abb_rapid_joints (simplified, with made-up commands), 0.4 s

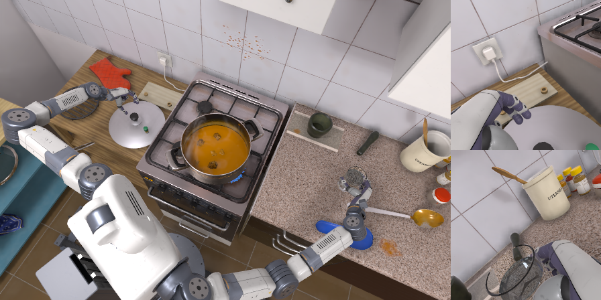R joints 51 29 -10 50 78 -43 24, 806 -339 260, 45 83 -34, 88 -47 0, 63, tips 16 12 125, 21 90 127, 4 89 125, -12 93 122, -28 95 107. L joints 74 106 -101 90 131 -30 -21, 390 614 144, 9 -33 -94, -96 -27 0, 60, tips 15 -9 124, 24 -84 125, 6 -85 125, -10 -40 66, -21 -39 59. Torso joints 665. Base. Camera 116 -257 1326, 34 29 -89, 72 -69 5
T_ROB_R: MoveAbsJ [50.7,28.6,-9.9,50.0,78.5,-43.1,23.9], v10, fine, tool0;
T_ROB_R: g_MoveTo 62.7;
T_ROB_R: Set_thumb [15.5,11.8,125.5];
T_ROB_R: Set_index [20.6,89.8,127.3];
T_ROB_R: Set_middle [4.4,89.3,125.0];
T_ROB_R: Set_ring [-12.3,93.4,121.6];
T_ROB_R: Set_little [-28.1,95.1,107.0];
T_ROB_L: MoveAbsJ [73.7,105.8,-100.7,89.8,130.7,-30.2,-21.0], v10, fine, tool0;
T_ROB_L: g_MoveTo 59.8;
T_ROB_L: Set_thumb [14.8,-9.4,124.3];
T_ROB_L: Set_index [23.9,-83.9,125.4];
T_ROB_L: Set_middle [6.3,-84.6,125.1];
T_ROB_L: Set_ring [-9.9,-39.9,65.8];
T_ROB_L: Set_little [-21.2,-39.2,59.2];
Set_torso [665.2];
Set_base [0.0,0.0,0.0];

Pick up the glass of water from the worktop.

T_ROB_R: MoveAbsJ [50.6,28.6,-9.9,50.2,78.5,-43.0,23.8], v10, fine, tool0;
T_ROB_R: g_MoveTo 45.4;
T_ROB_R: Set_thumb [17.5,42.2,119.3];
T_ROB_R: Set_index [20.6,71.8,126.3];
T_ROB_R: Set_middle [4.4,77.2,123.9];
T_ROB_R: Set_ring [-12.3,86.1,121.6];
T_ROB_R: Set_little [-27.1,89.1,109.0];
T_ROB_L: MoveAbsJ [73.7,105.8,-100.7,89.8,130.8,-30.2,-21.0], v10, fine, tool0;
T_ROB_L: g_MoveTo 60.5;
T_ROB_L: Set_thumb [14.9,-9.1,124.3];
T_ROB_L: Set_index [23.9,-84.2,125.1];
T_ROB_L: Set_middle [6.3,-84.2,125.1];
T_ROB_L: Set_ring [-10.7,-40.0,66.1];
T_ROB_L: Set_little [-20.9,-39.2,59.3];
Set_base [-0.1,0.1,0.0];
